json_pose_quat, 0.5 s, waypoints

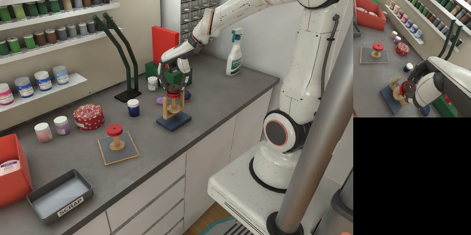R 555 9 182, 0 -1 -100, 87 50 -1, 38, tips 21 36 176, 34 95 178, 9 96 178, -15 61 79, -31 59 72. Base. Camera -167 607 687, 62 -53 -58, -64 -76 0
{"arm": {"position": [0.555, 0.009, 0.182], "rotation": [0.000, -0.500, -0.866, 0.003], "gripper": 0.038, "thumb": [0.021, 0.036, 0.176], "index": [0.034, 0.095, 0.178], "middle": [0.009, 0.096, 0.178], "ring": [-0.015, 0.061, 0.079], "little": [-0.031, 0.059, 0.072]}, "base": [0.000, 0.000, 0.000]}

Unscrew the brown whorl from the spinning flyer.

{"arm": {"position": [0.556, 0.010, 0.183], "rotation": [0.002, -0.139, -0.990, 0.001], "gripper": 0.023, "thumb": [0.023, 0.057, 0.171], "index": [0.032, 0.084, 0.175], "middle": [0.009, 0.084, 0.174], "ring": [-0.015, 0.062, 0.079], "little": [-0.030, 0.059, 0.072]}}
